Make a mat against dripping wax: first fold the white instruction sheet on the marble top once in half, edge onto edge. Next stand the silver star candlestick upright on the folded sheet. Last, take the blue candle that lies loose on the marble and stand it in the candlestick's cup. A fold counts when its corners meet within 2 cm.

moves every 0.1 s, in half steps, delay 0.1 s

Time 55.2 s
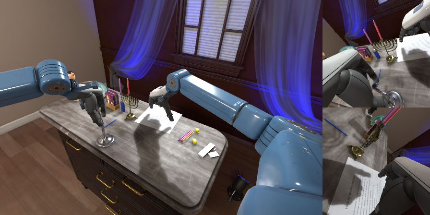C532 R503629442512598512430500571100t521484675i522648676m509562605r486557594l470555584e584570326 L437607399517598500499500400026t527470677i522406678m509438605r486443593l470444584e328558310

Lt496492499
Lt496493499
Lt497494499
Lt498496500
hold
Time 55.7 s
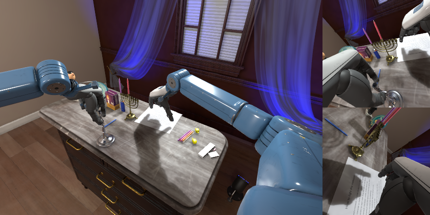C532 R503629442512598512430500571100t521484675i522648676m509562605r486557594l470555584e584570326 L437607399517598500499500400016t521460676i522406678m509438605r486443594l470444584e328558310

hold
hold
hold
hold
Lt501500500
hold
hold
Lt500501499
hold
hold
Lt500501500
hold
Lt500500501
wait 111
L497498494
L496498493
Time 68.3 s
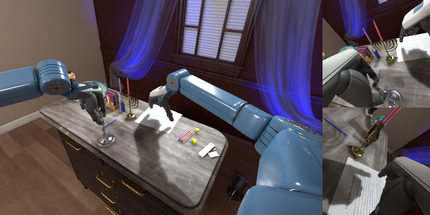C532 R503629442512598512430500571100t521484675i522648676m509562605r486557594l470555584e584570326 L437607399517598500499500400016t521460677i522406678m509438605r486443594l470444584e328558310

L495496491
L495496491
L496498493
L496498493
hold
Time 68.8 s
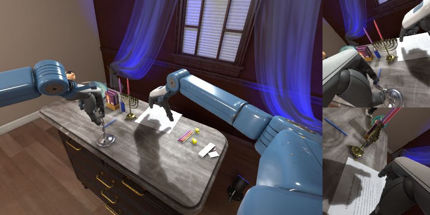C532 R503629442512598512430500571100t521484675i522648676m509562605r486557594l470555584e584570326 L436606397517598500499501400016t521460677i522406678m509438605r486443594l470444584e327558309

L497498497
hold
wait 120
L497488497t500502500i499499500
L497476497
L499462499
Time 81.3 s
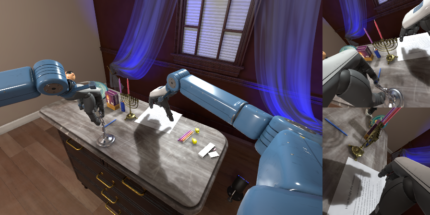C532 R503629442512598512430500571100t521484675i522648676m509562605r486557594l470555584e584570326 L436605397517598500499500400018t521461677i521405678m509438605r486443594l470444584e327557309

L500452497
L500442497
L497440497e504468510
L499438499e504466510
L500436494e507470510
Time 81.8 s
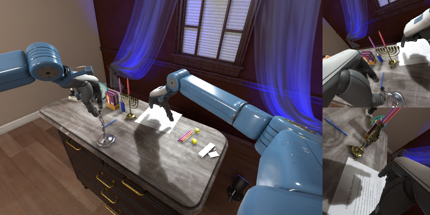C532 R504629442512598512430500571100t521484675i522648676m509562605r486557594l470555584e584570326 L436592397517599501499501400019t521462677i521405678m509438605r486443594l470444584e327552310

L506452473501500499500e500482503
L513470448504502499500e490492495
L518490422510504499500
L522502408514506498500
R497502497 L525512399519506497500
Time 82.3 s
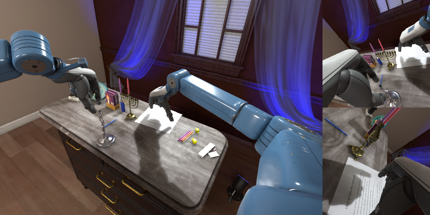C532 R504629442512598512430500571100t521484675i522648676m509562605r486557594l470555584e584570326 L440584383519598508497508400019t521462677i521405678m509438605r486443594l470444584e323549308

R497510497 L527518401520508495500e483534478
R500516497 L527520401520508495500i501500500m499500500e483534478
R501514499 L526520404519508497500e488538481
R500514497 L522520411517508498500e492542483
R497514497 L520516420514506498500e498536489
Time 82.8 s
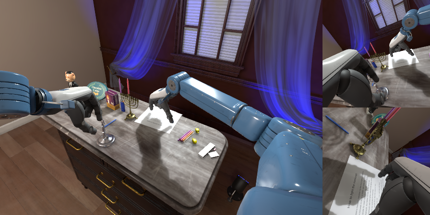C532 R504633442512599512430500571100t521484675i522648676m509562605r486557594l470555584e583572325 L447588360523594525492528404019t521462677i523405678m508438605r486443594l470444584e319558303

R497512497 L515514436511506498500e499528490
R499508499 L514510453509504498500e499524493
L507508472504502499500e502514496
hold
hold
